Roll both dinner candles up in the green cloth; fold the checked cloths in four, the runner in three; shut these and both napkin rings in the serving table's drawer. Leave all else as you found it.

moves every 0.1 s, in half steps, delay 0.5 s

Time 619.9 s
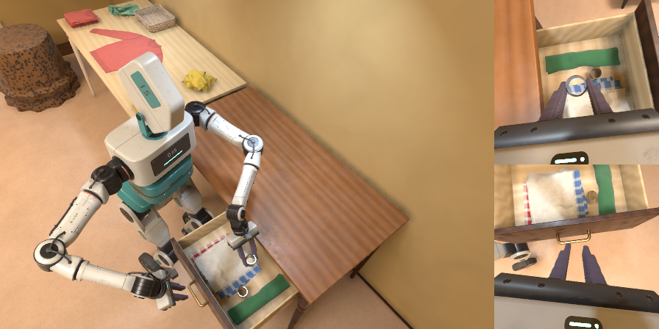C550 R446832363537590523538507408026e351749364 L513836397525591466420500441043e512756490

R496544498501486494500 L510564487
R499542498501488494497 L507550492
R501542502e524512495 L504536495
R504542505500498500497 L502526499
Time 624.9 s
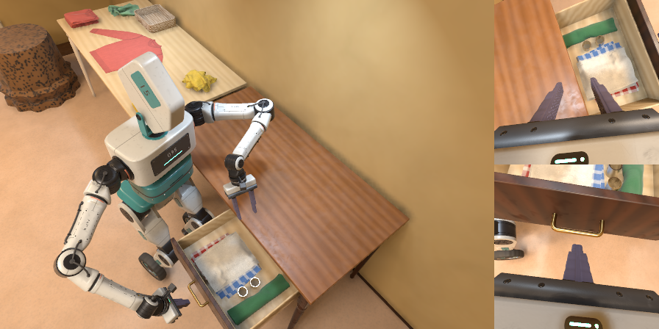C550 R446862363540586531560502420000e361760363 L509804442521592468409507459062e525735532

L530482588507518500500
L533484588509520498504e465510592
L534488590508520497500
L531494587506520498500
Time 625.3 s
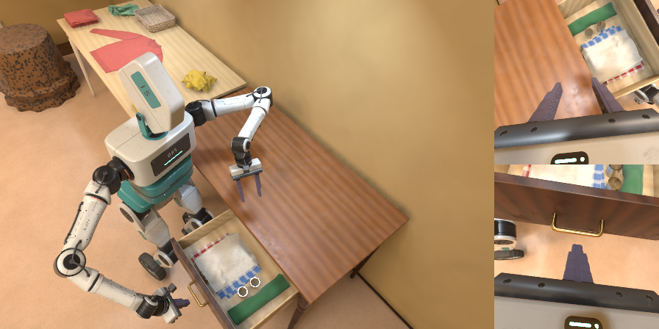C550 R446862363540586531560502420000e361760363 L513798457519593470405510470066e524734546

L521498554504512499500
hold
L500500500
L499500498
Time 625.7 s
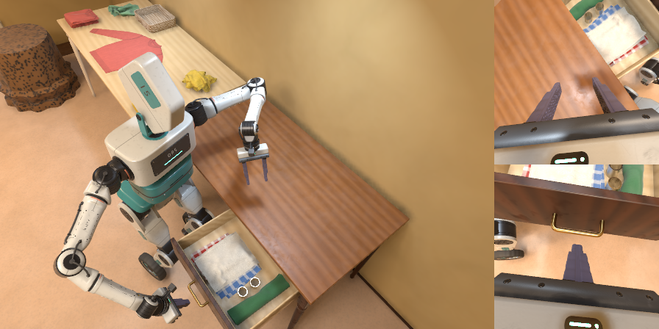C550 R446862363540586531560502420000e361760363 L519793476516594471402512485070e517737568

R501500502
R508508507
R515514513
R519514518
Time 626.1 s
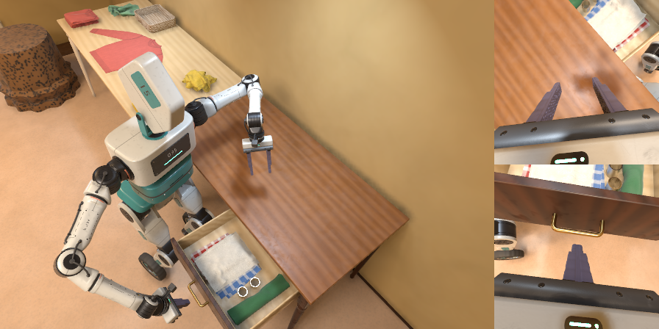C550 R446862363540586531560502420000e362760363 L523793486515595472401513492070e511740579

R521510517
R522504519
R522502519
R523500517
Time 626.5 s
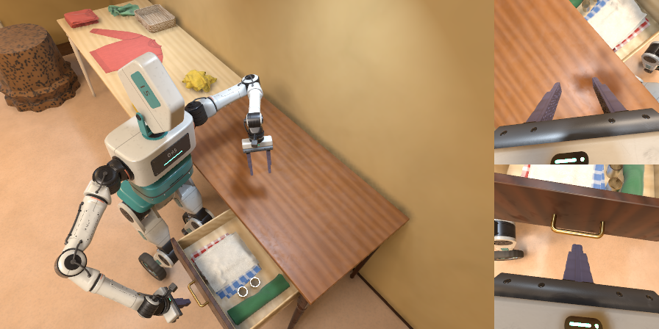C550 R448863364540586531560502420000e363761363 L523793486515595472401513492070e511740579

R531498524
R542496531
R548494536
R553494540 L502502503
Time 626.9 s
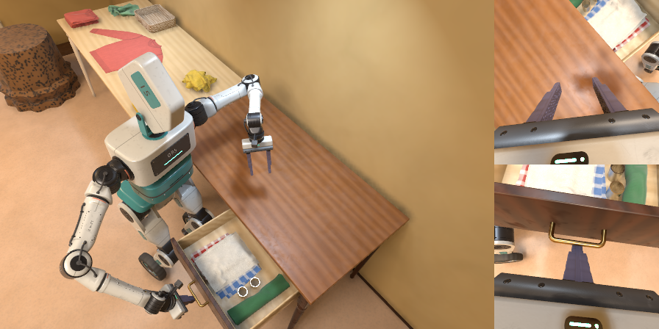C550 R451865368539587531559502420000e366762362 L523793486515595472401513492070e511740579

R555492541 L501502502
R559492543e550498499
R564492547 L500500500
R569492550
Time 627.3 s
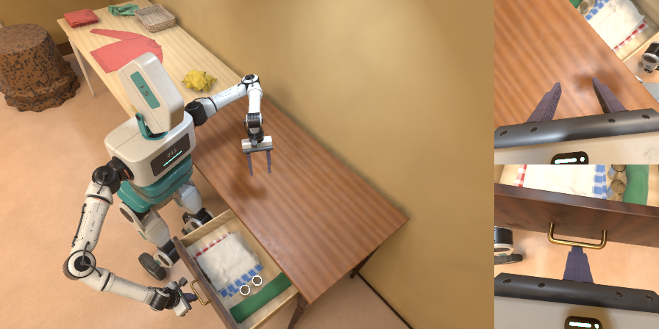C550 R455866370538587530559502419000e369762362 L523793485515595472401513492070e511740578

R571492554
R574492554
R575492555
R577492557
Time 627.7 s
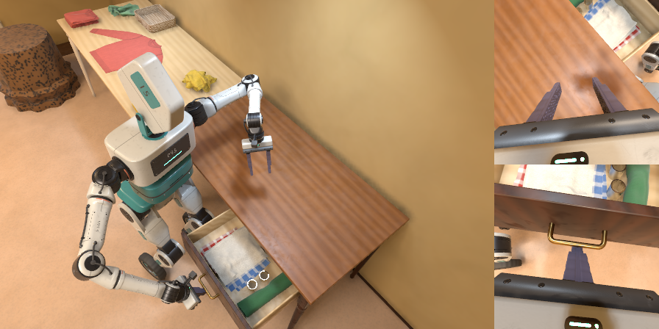C550 R464866377538587530559502420000e377762362 L523793486515595472401513492070e511740579

R577490557
R577490557
R575490555
R571490554
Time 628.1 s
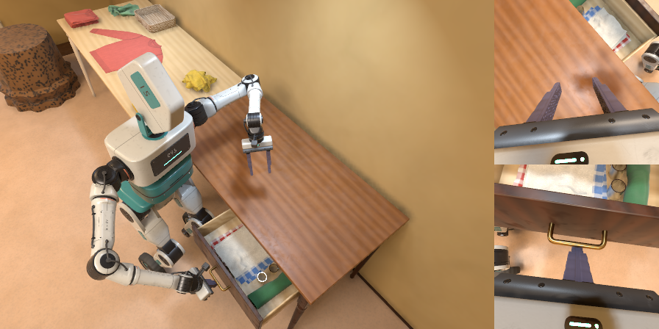C550 R475866386538587530560502420000e388762363 L523793486515595472401513492070e511740579

R566490550
R562490548
R560490545
R556490543
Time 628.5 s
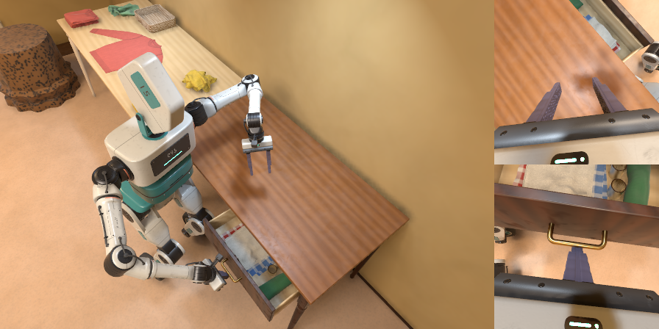C550 R488866395538588530560502420000e401763367 L523793486515595472401513492070e511740579

R553490540e541502527
R550490539
R548490536
R542490531
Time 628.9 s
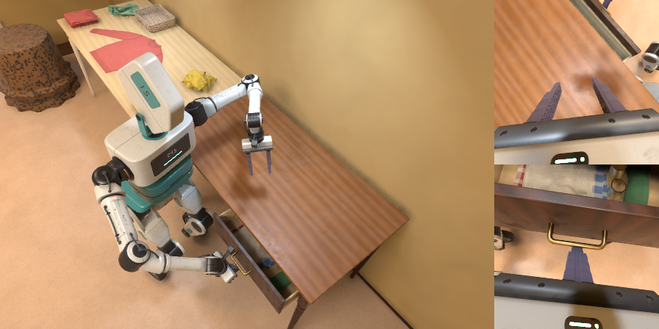C550 R499866403538588530560502420000e411765372 L523793486515595472401513492070e511740579

R532490526
R525490519
hold
hold
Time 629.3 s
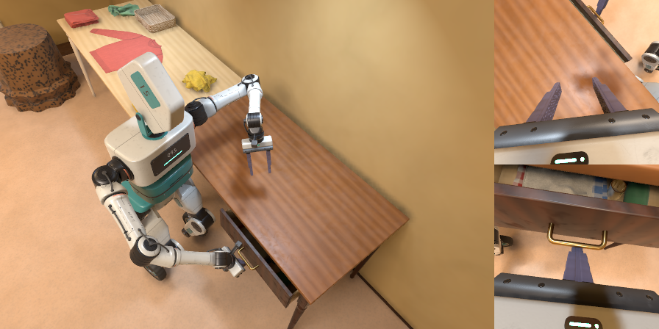C550 R507866409538588530560502420000e419765377 L523793486515595472401513492070e511740579

hold
hold
R518490514
R521490517
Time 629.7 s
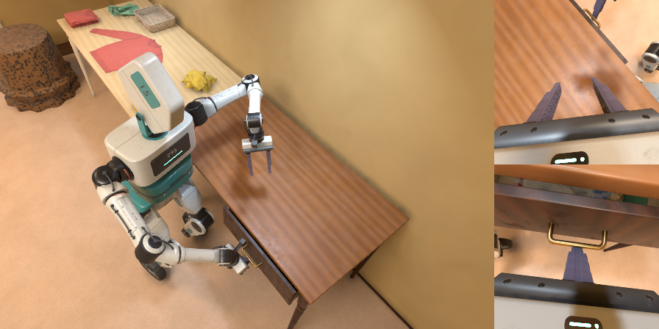C550 R510866411538587530560502420000e422766380 L523793486515595472401513492070e511740579

R525488519
R525488519
R525488519
R525488519
R526488520
R526488520
R526488520
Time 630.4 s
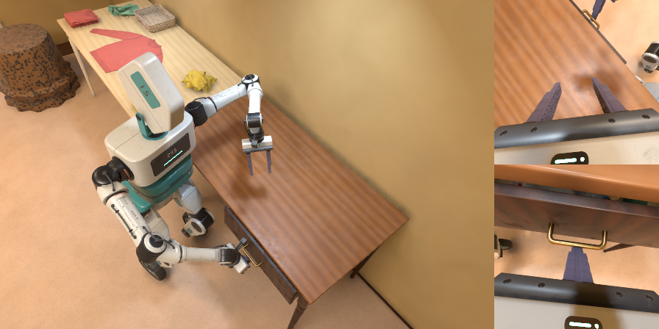C550 R511866412538587530560502420000e423767380 L523793486515595472401513492070e511740579

R525488519
R525488519
R526488520
R526488520
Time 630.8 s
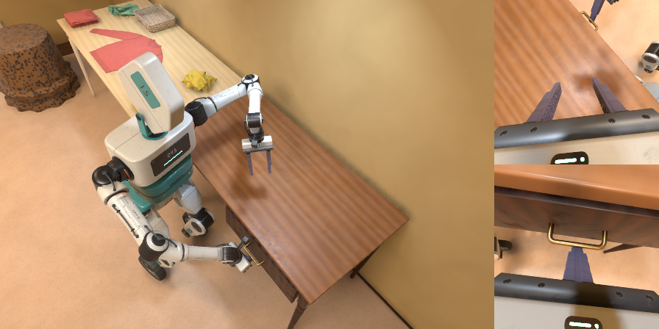C550 R513866414538588530560502420000e425767382 L523793486515595472401513492070e511740579

R526488520
R525488519
R525488519
R526486520
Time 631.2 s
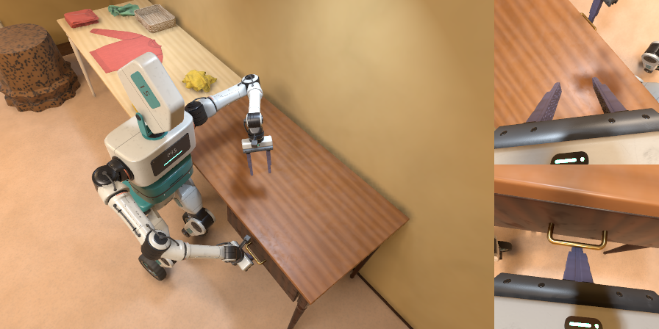C550 R515866415538588530560502420000e426768384 L523793486515595472401513492070e511740579

R526486520
R526486520
R525486519
R526486520
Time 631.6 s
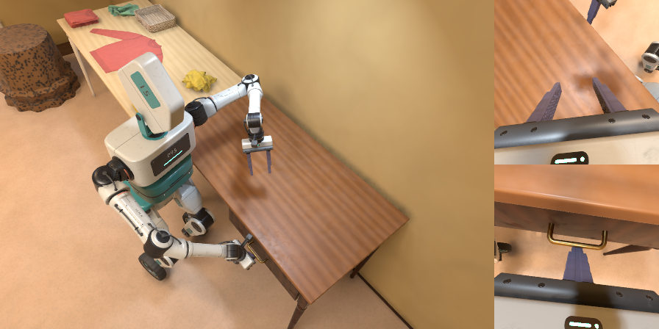C550 R517866416538588530560502420000e428768385 L523793486515595472401513492070e511740579

R526486520
R529486521
R531486524
R500500500500500500500
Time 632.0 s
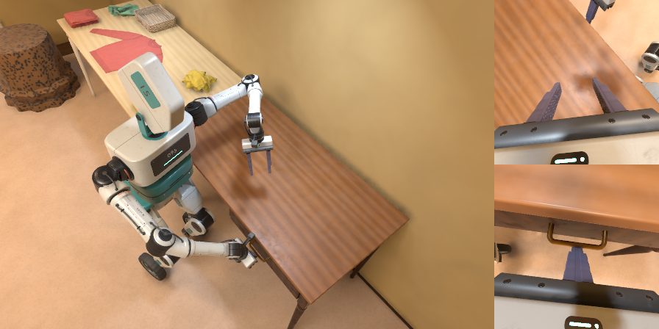C550 R519866418538588530560502420000e429769387 L523793486515595472401513492070e511740579

R500500500
hold
hold
R501500502 L500500497
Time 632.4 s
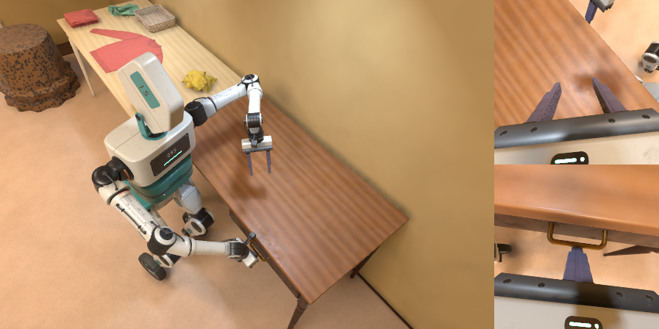C550 R519866418537588530560502420000e430769389 L523793485515595472401514492070e511740579

hold
R497500500
R488498491
R475496481
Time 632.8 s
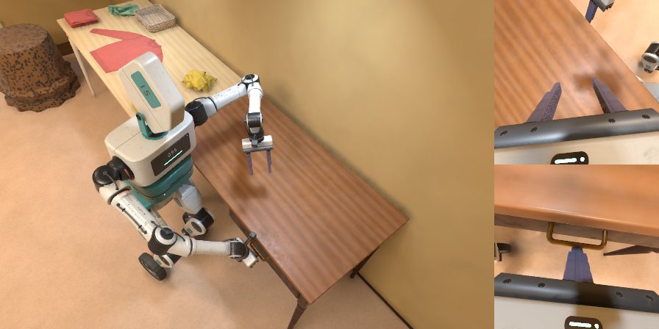C550 R520866418537588530560502420000e431769388 L523793486515595472401513492070e511740579

R472494476
R471492479 L500500503
R469490479
R465490477500500500510
